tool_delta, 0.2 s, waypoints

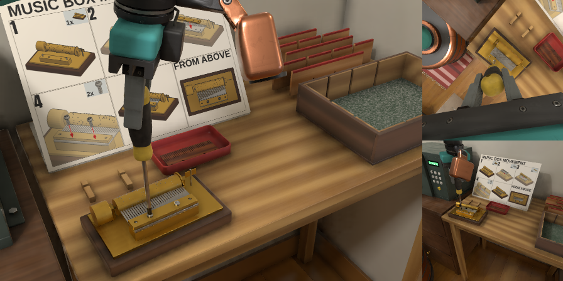R -95 293 498, -17 99 1, 8 0 100, 33. Camera 524, -1 56 83, 100 2 0

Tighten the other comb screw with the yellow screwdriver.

R500500500502500493490
